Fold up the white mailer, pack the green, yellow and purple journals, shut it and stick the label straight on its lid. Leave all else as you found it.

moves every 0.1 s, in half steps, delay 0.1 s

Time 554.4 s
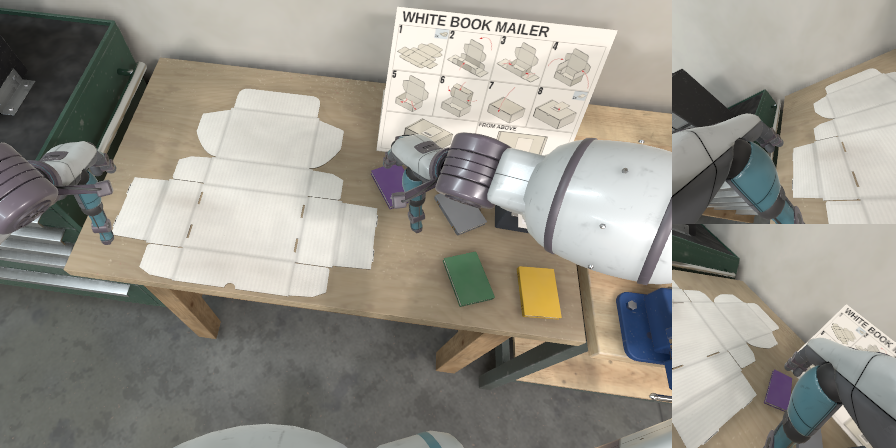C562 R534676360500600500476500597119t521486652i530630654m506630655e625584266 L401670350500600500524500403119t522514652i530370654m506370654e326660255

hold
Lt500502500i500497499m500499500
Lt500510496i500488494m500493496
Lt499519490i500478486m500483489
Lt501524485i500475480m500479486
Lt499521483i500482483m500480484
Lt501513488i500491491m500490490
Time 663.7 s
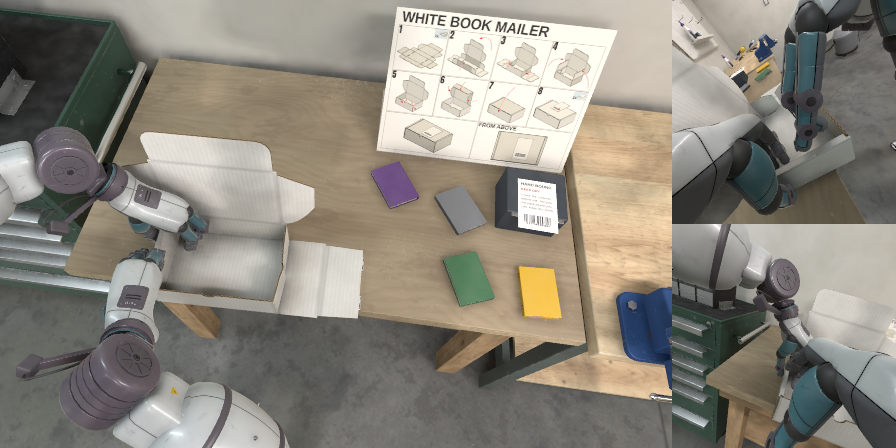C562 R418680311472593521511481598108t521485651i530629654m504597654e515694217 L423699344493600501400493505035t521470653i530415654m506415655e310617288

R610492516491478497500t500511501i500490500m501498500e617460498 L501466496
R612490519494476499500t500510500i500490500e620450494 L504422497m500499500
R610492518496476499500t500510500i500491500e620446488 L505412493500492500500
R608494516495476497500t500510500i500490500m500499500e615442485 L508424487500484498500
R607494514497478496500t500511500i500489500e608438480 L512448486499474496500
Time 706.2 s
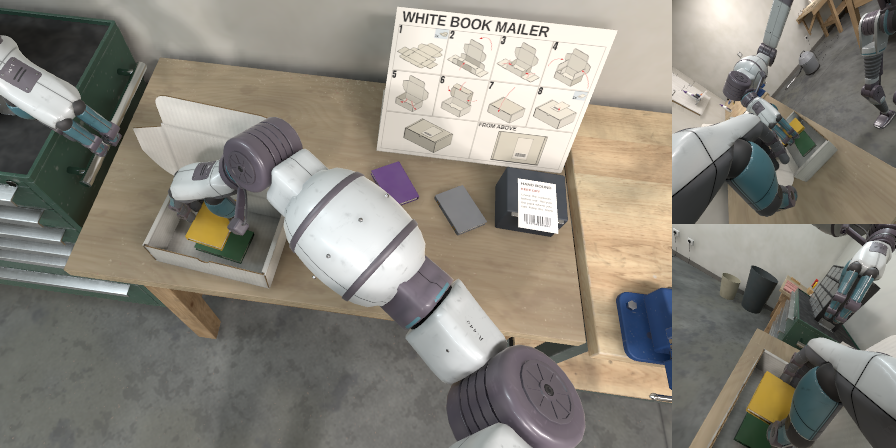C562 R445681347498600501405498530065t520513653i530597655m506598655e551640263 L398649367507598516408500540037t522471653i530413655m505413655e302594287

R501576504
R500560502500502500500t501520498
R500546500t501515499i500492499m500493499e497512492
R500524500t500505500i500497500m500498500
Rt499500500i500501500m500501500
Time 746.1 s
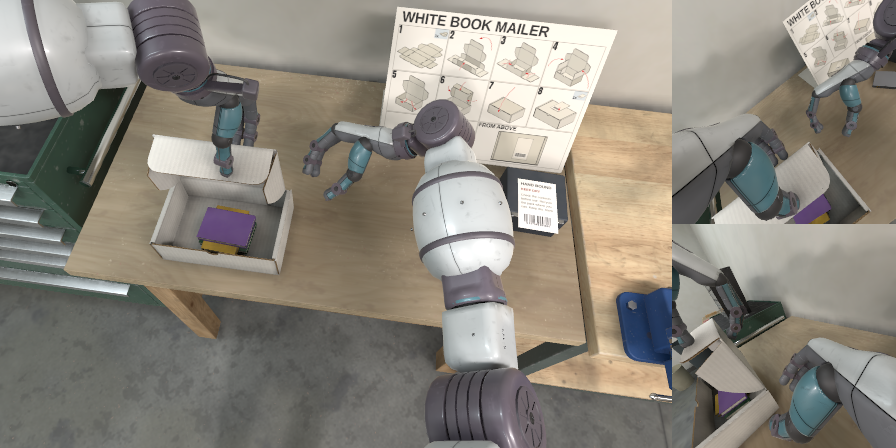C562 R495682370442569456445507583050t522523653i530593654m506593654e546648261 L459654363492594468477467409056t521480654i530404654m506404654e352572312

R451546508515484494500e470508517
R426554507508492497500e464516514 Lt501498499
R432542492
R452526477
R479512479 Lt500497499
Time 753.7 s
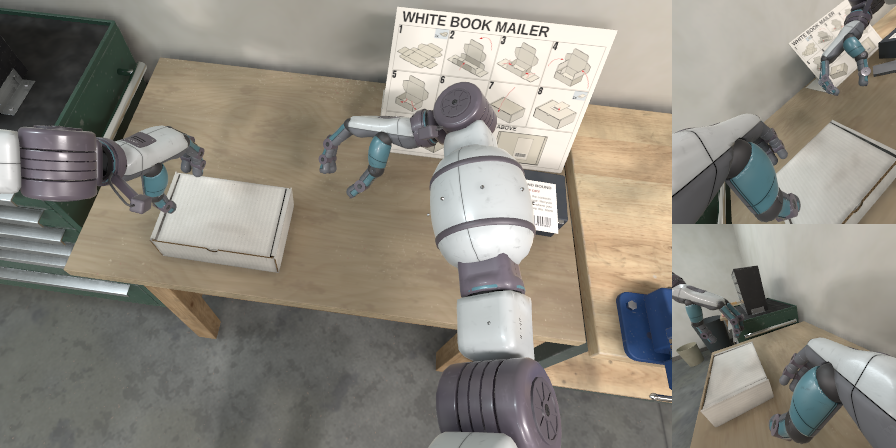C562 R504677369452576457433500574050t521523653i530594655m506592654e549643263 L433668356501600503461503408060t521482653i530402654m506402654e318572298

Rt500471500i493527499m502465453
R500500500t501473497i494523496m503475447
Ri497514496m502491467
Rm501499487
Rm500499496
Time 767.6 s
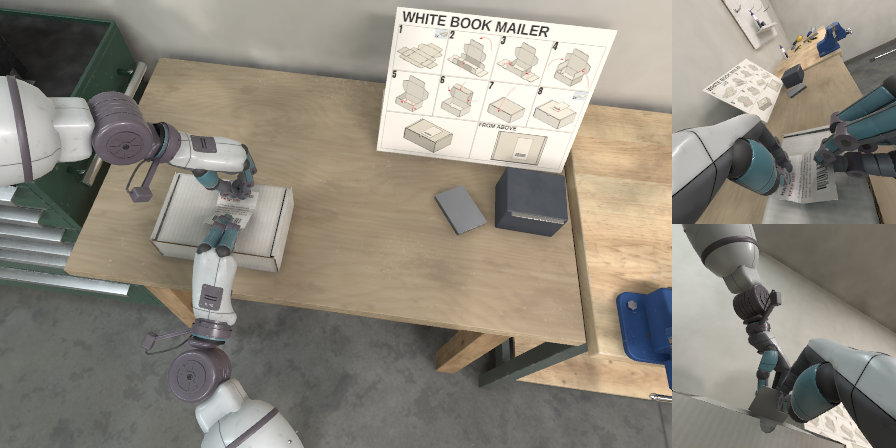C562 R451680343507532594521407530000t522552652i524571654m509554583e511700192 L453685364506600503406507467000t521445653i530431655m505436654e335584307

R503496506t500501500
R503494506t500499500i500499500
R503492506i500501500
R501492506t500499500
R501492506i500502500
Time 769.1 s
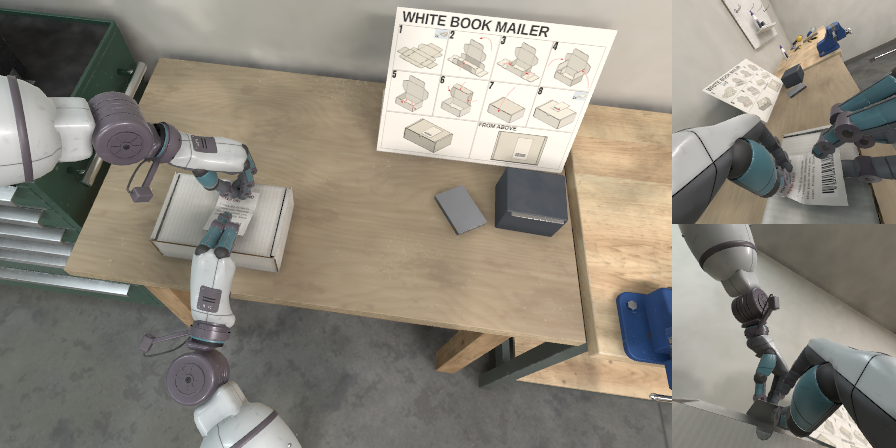C562 R450679341508532594521407530011t521534654i524576655m509553591e511700191 L453685364506600503406507467000t521446652i530431654m506436654e335584307

R499498492t501506499m499501502
R499500492t501507499
R498500490
R498498490t501507498 L500532500
R498498490t500508498
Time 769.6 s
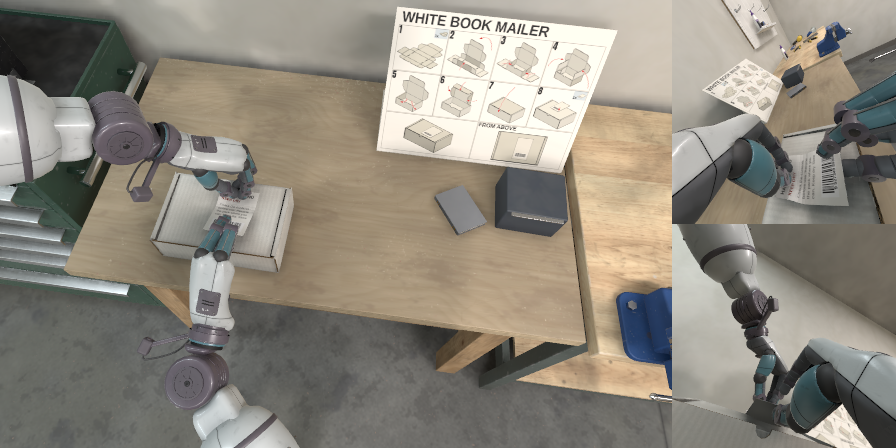C562 R450679340508532595521407530009t521536654i524577655m508554593e511700190 L453685364506600503406507467000t521446652i530431654m506436654e335584307

R498498488
R498498486t500508498
R498498486
R498500488t500503499
R502504498t500497500
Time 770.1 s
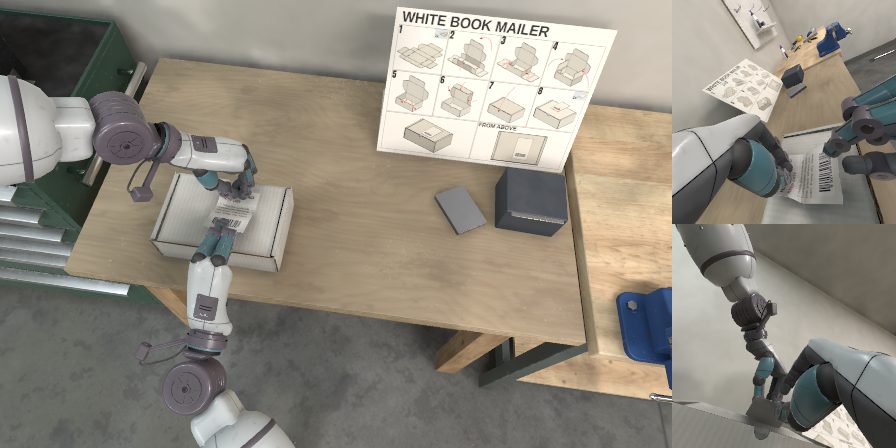C562 R450678337507532594521407530002t522543652i524577655m508554593e512701187 L453685364506600503406507467000t521445652i530431655m506436654e335584307

Rt500496501
hold
R501504506
hold
hold
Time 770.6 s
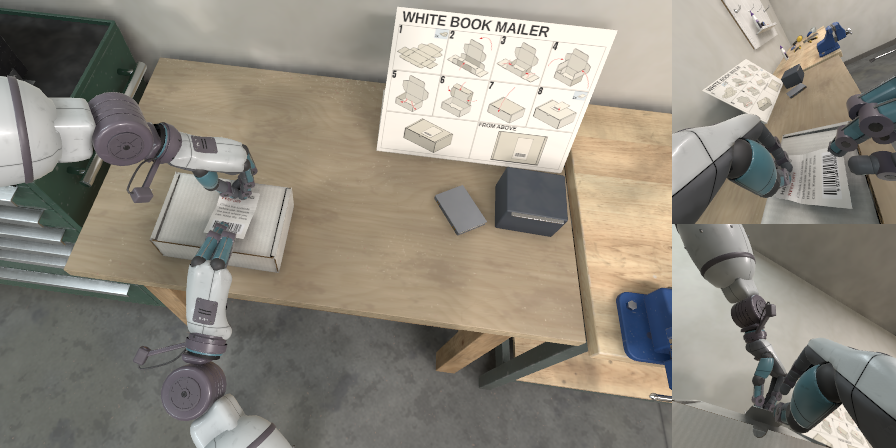C562 R450678336507532594521407530006t521539653i524577655m508554593e512701187 L453685364506600503406507467000t521445652i530431655m506436654e335584307

hold
hold
R501506508
R502506510
hold
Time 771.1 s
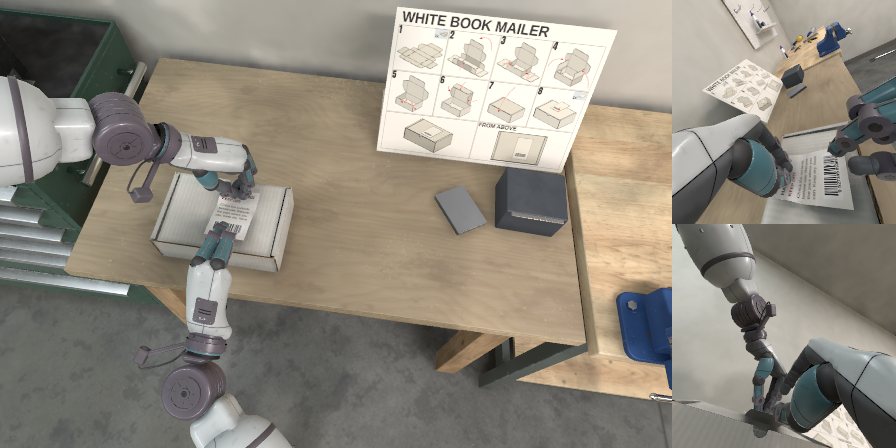C562 R450678337507532594521407530006t521539653i524577655m508554593e512701187 L453685364507600503406507467000t521445652i530431655m506436654e335584307

hold
hold
R500500486t500498500i500502500
R503494465
R520482446t500495500i499505500e529494453
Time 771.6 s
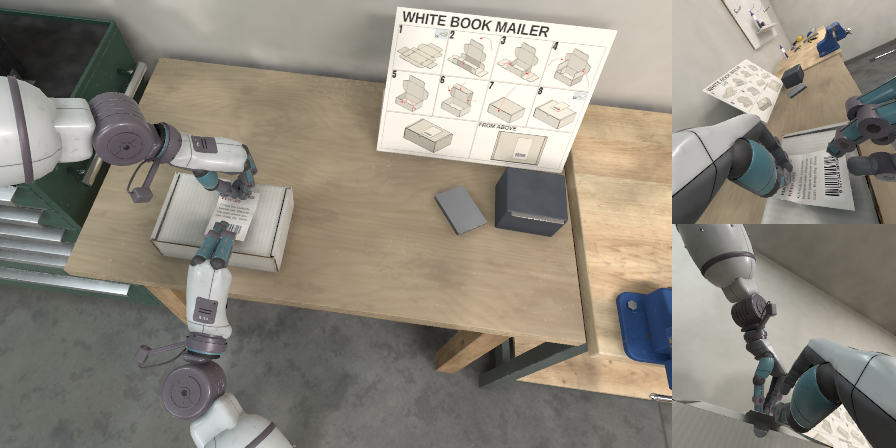C562 R450678334507532594521407530007t521538653i524577655m508554593e512701184 L453685364507600503406507467000t521445652i530431655m506436654e335584307

R542470441t500493500i499508500e548488446
R563466448t500490500i498510500 L499526492
R577470458t500489500i498511500 L497522482
R581472463t500489500i499511500 L494522471e491490497
R583472461t500489500i499511500 L492522459498502500500e491486495
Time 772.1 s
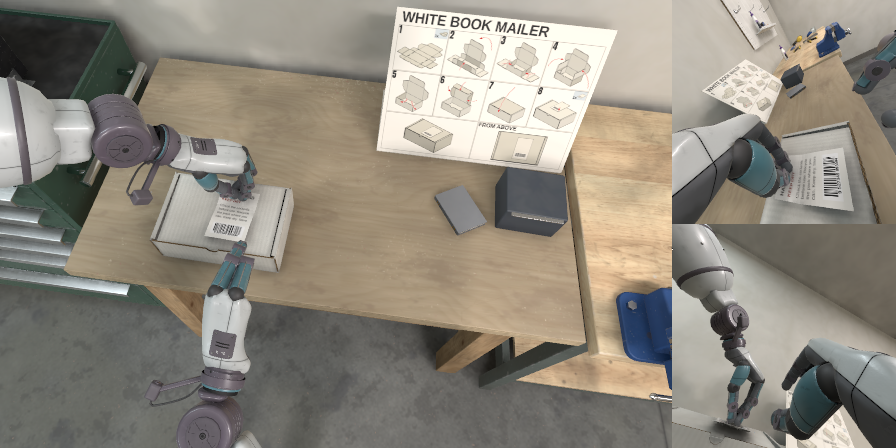C562 R464670320507533594521407530026t521526653i522590655m508554593e528695170 L453685362507600503406507467000t520444651i530431655m505436654e334582307

R583472459t500488500i499511500 L490520451
R577474462t500489500i499510500 L490520449
R547486479i500506500e547472477 L490520451
R516496496e519490495 L489520453e481508493
Re500500502 L489520455e472526488
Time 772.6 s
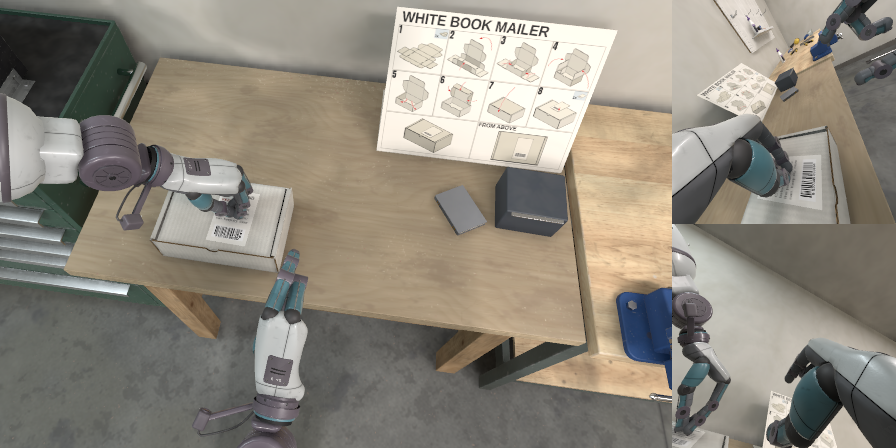C562 R481664311507532594521407530047t521512653i521604655m508554593e543687162 L452686352507600503406508467000t520444652i530431655m505436654e331578306

Ri500501500 L489518457e474526488
L493512469496500503500t501505501i500500499m500496500
R502504500500500500500 L499508480497500505500t501515502i500492500m500487501
L504502489t501519502i500487501m500482501
L505496493498500502500t501522501i500488500
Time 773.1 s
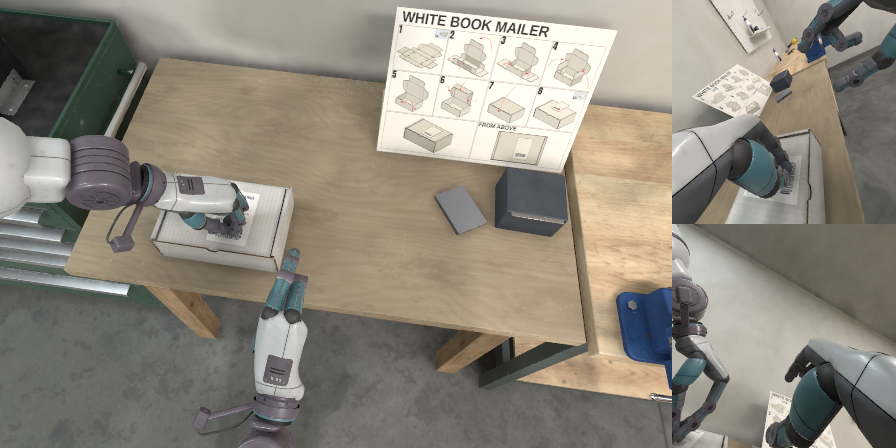C562 R481664312507532594521407530049t521510653i521605655m508554593e543687162 L451686343506600502406506467000t520447652i530429654m505431654e327580304

R498502500 L501494494499500504500t501518501i500493500
L501494494t500508500
L501512496498500502500t500501500
L502530502m500499499
L505528521t500498500
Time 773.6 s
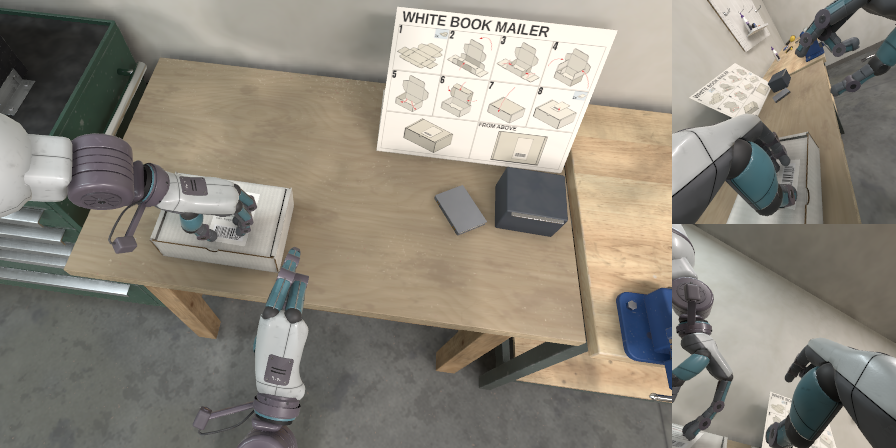C562 R481663312507532594521407530049t521510653i521605655m508554593e543687162 L451685342503600502406503467032t521469653i530417655m505417655e328580304

L506520540t500497500e522506513
L506522554e524510513
L507522558t495494499e520520509
L505522560t493493499e515526508
L505522558t493496499e513532508
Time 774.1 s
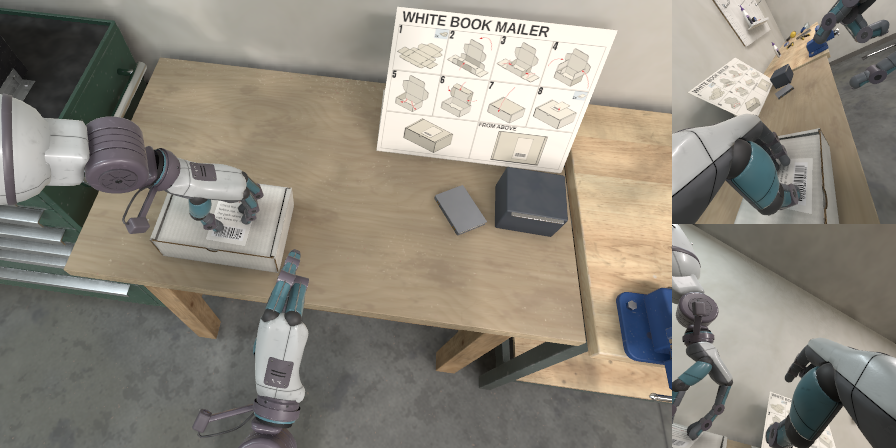C562 R481663311507532594521407530049t521510653i521605655m508554593e543687162 L454685352502600500406502467033t527470653i530418654m505417654e334580307

L503522558t495495499i500502499m500501500e515534508
L504522556e515532506
L502522540e509526503
Le500518500
hold
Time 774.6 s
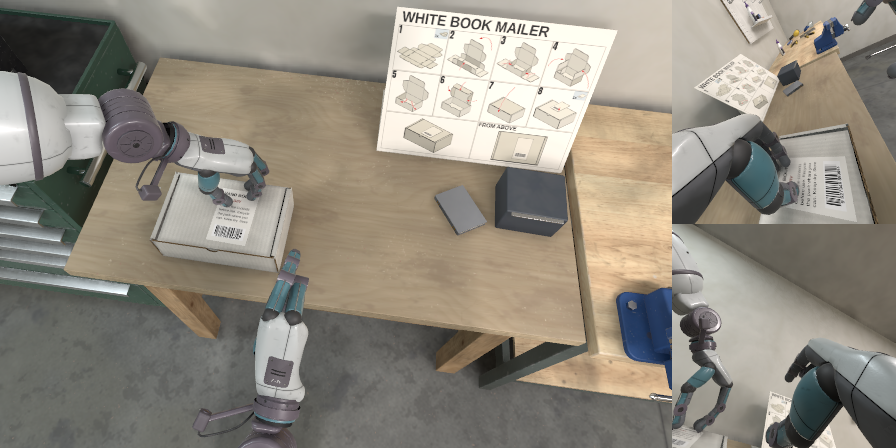C562 R481664311507532594521407530049t521510653i521605655m508554593e543687162 L455685363502600500406502467028t528467653i530420653m505418654e338584308

hold
L495480507t494498500
L486442504502500498500t494500500i500499501m500499500e472464488
L457426498502496498500t498506501i500493501m500494501e450450475
L425442485500494500500t499512501i500487501m500489501e430458464
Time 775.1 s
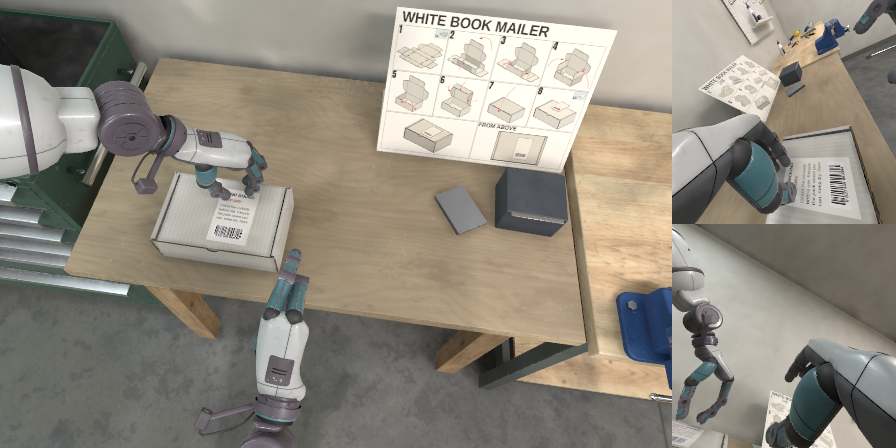C562 R482664312507532594521407530049t521510653i521605655m508554593e543688162 L454680364502600501406502467026t522465652i530419654m505418654e335581308

L406466478498492500500t499515500i500485500m500487500e419474458
L402470480498490502500t500514500i500486500m500487500
L403472484498490502500t500513500i500488500m500488500
L404476482496490503500t500509500i500491500m500491500e423484447
L404480478496490503500e427484444
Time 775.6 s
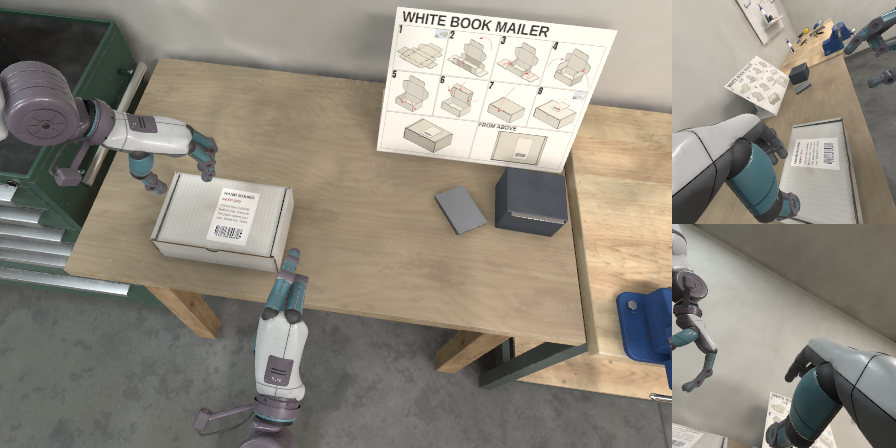C562 R481664312507532594521407530049t521510653i521605655m508554593e543687162 L428667359501600501409502459068t521486653i530398655m505398655e310572293

L403478474498488502500e426486438
L400486471498484502500t500501500e425492434
L402490468498482502500e427498430
L402492468498482502500e428504424
L411490471498482500500e436504427
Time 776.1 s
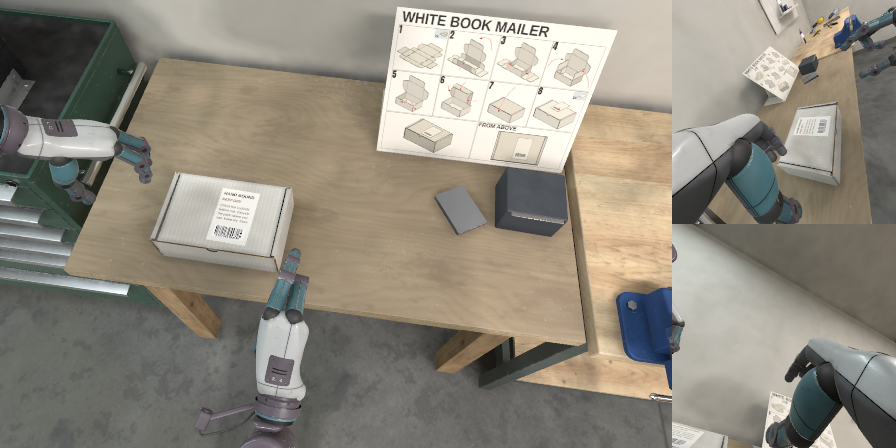C562 R481664312507532594521407530049t521510653i521605655m508554593e543687162 L404663352500600501415500448074t521489653i530395654m505395655e294570279

L444498480498488500500
hold
hold
L505502503
hold
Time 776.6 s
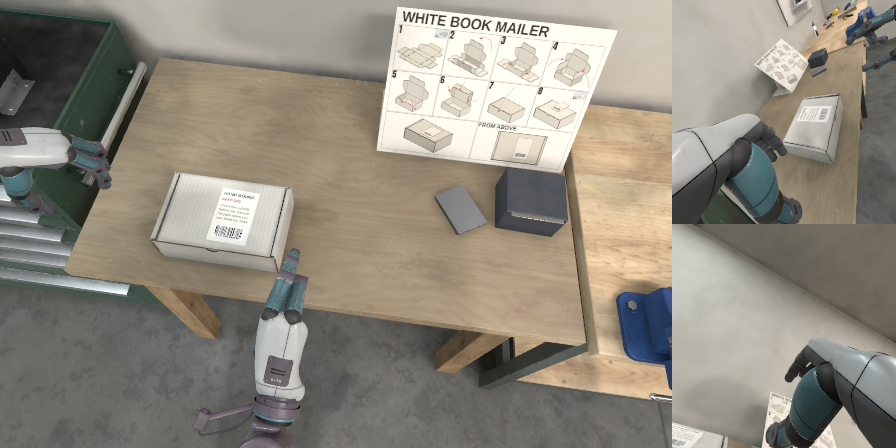C562 R481664312507532594521407530049t521510653i521605655m508554593e543687162 L392661348500600500420500441075t521489653i530394654m505395655e285571268

hold
L497500496
L497500496
hold
hold
